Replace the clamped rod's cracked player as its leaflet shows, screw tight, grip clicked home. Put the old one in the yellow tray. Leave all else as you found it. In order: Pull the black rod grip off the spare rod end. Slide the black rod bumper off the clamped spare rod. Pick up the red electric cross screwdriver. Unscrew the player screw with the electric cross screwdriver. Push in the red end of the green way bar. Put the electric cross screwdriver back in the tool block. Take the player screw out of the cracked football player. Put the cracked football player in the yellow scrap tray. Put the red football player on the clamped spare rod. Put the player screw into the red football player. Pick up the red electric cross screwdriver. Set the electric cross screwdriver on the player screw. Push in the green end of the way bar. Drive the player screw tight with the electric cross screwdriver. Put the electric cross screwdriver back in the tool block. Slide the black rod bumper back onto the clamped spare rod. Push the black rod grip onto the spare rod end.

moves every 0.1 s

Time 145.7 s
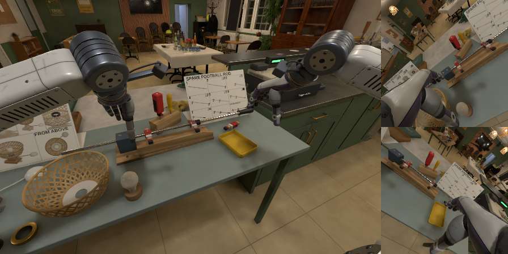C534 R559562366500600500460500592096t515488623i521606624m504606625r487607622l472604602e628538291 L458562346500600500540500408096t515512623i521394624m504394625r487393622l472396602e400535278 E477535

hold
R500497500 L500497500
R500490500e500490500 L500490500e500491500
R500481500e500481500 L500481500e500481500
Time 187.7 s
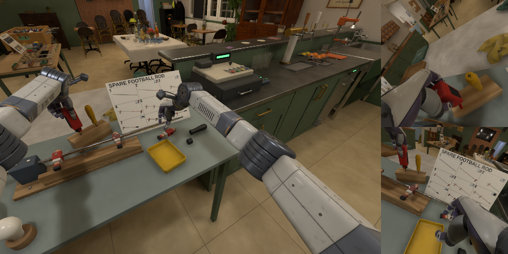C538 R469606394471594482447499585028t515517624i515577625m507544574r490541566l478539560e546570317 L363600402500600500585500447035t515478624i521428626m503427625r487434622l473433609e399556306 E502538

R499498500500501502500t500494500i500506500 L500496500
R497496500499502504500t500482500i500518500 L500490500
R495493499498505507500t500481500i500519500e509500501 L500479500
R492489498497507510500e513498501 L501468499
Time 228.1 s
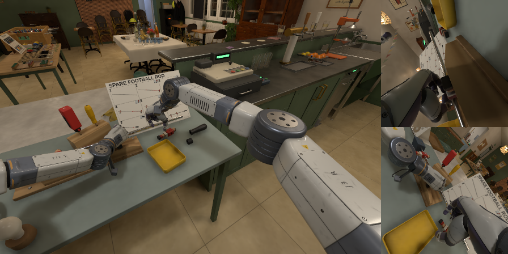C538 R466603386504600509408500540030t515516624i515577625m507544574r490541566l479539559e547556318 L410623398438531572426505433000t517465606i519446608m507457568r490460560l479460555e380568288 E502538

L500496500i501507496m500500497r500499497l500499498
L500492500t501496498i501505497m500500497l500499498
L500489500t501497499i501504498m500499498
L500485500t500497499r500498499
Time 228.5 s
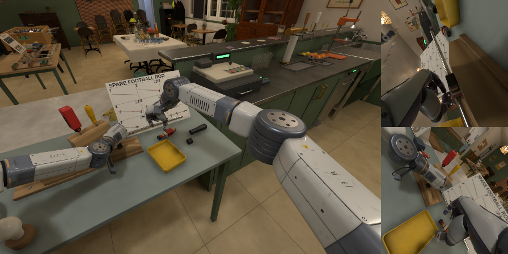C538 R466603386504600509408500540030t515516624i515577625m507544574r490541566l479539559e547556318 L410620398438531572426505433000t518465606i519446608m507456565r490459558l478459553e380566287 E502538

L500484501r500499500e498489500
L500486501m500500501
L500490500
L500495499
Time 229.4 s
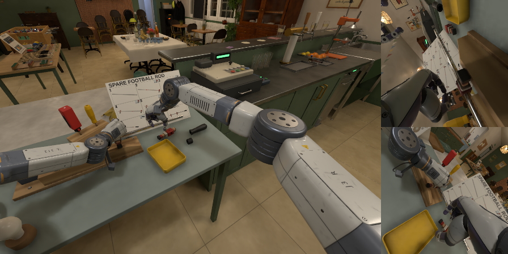C538 R466603386504600509408500540030t515516624i515577625m507544574r490541566l479539559e547556318 L409614397438531572426505433000t517465607i519446608m507456566r490458558l478459553e378562286 E502538

L488472486500499500500
L480469479500497500500
L471470472500494500500
L463475468500491500500
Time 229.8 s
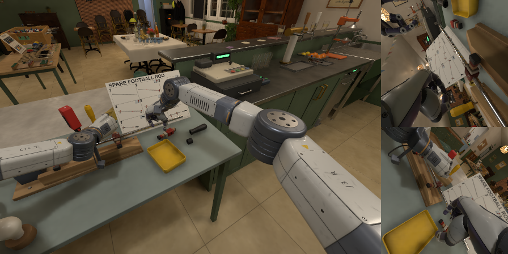C538 R466603386504600509408500540030t515516624i515577625m507544574r490541566l479539559e547556318 L403603390435531570428505431000t517465607i519446608m507456566r490458558l478459553e372557277 E502538

L458482465500489500500t500496498i500504497
L454486463500488500500t500495498i500505497m500500499
L453488461499487500500t500496498r499499499
L453488462500487500500i501504498r500499500
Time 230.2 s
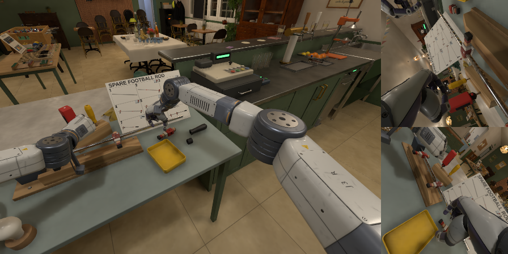C538 R466603386503600509408500540030t515516624i515577625m507544574r490541566l479539559e547556318 L386597375425531559439505421000t517465607i519446608m507456565r490458558l478459553e365556261 E502538

L457489466500488500500i501504497
L462491470500490500500m500500501r500500501
L472493478500493500500
L482496486500495500500
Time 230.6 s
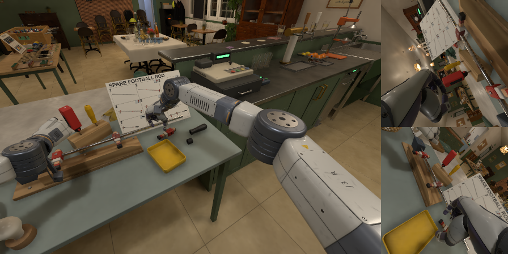C538 R466603386504600509408500540030t515516624i515577625m507544574r490541566l479539559e547556318 L372594364419531549450505414000t517465606i519446608m507456565r490458558l478459553e362555248 E502538

L491498494
hold
L500500500
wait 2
L501500501
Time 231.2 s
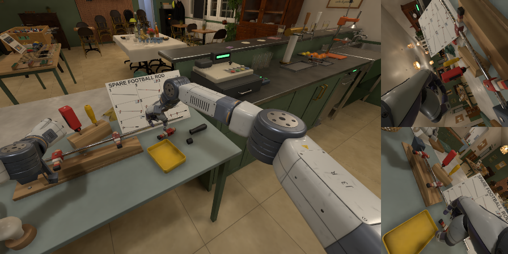C538 R466603386504600509408500540030t515516624i515577625m507544574r490541566l479539559e547556318 L369593361417531547452505412000t517465606i519446608m507456566r490458559l478459553e362555246 E502538

R501500500 B500500501
R503500501 L502500503 B500500502
R505500501 L503500503500501500500 B500499504
R506500501500501500500 L505500504 B500499505
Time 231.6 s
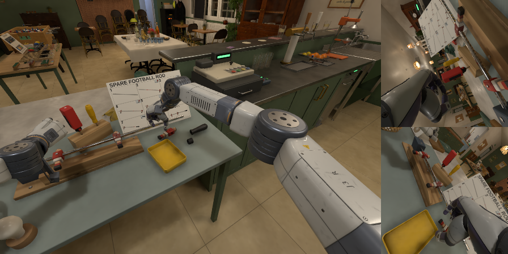C538 R467603386504600509408500540030t515516624i515577625m507544574r490541566l479539559e548556318 L370593362417531547452505412000t517465606i519446608m507456566r490458559l478459553e362555247 E502538

R507500500 L506500505 B501499507
R508500501500502500500 L508500507500502500500 B501500508
R509500502500502500500 L508501508 B500499509
R511500502500503500500 L509500509500502500500 B500499509
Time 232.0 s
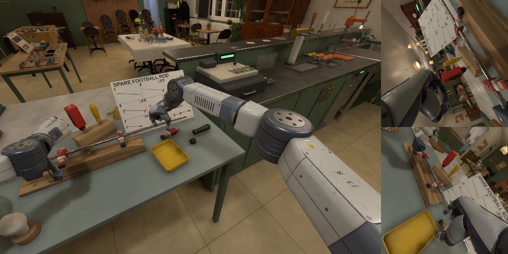C538 R470603386504600508409500542030t515516624i515577625m507544574r490541566l479539559e551556319 L372593364419531549450505414000t517465606i519446608m507456566r490458559l478459553e363555249 E502538

R513499501500502500500 L511499508500502500500 B501499511
R515500502500503500500e514496501 L513499510500503500500 B501499512
R515501502499503500500 L514501512500503500500e502498514 B501498514
R517500502500503500500 L514500513500503500500e502497515 B501498514
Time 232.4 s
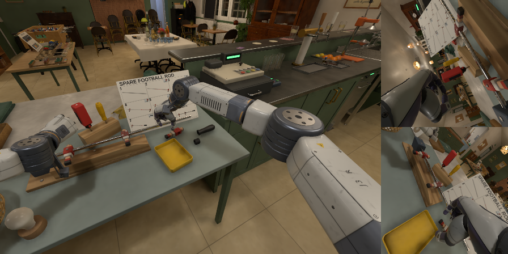C538 R475603387504600508411500546030t515516624i515577625m507544574r490541566l479539559e556555319 L377593368420531551447505415000t517465606i519446608m507456566r490458559l478459553e363555253 E502538

R518499502500503500500 L516499513500504500500e504497516 B501498516
R520500502500503500500 L517500513500504500500e504498516 B501499517
R520500501500504500500 L518501514500504500500e505498517 B501498518
R521501501500504500500 L519501515500504500500 B501498518
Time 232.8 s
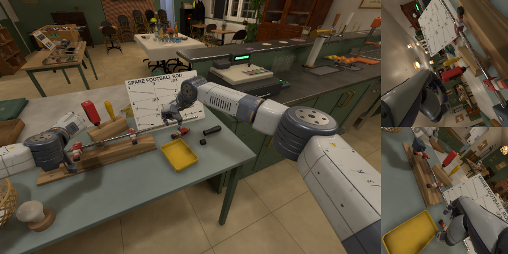C538 R482603388504600508413500549030t515516624i515577625m507544574r490541566l479539559e563555319 L383593374423531555443505418000t517465606i519446608m507456566r490458559l478459553e365554260 E502538

R523500501500504500500 L521500515500504500500 B501498519
R524500501500504500500 L523499515500504500500 B501498521
R524500501500505500500 L522500516500504500500 B501498522
R524500500500505500500 L523500516500505500500 B501498522
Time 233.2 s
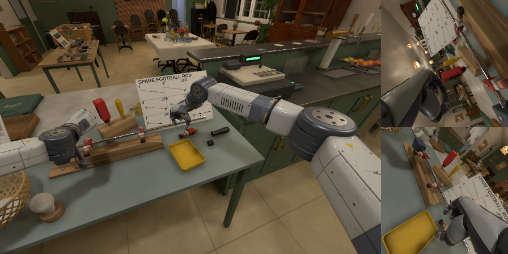C538 R491603388505600508416500554030t515516624i515577625m507544574r490541566l479539559e571555319 L391593380426531559439505421000t517465606i519446608m507456566r490458559l478459553e367554267 E502538

R526500501500505500500 L524501516500505500500 B501497522
R527500500500505500500 L526500516500505500500 B501497523
R528500499500505500500e523496495 L527500516500505500500e510497521 B501497524
R528500498500505500500e523496494 L528499517500506500500 B501498524
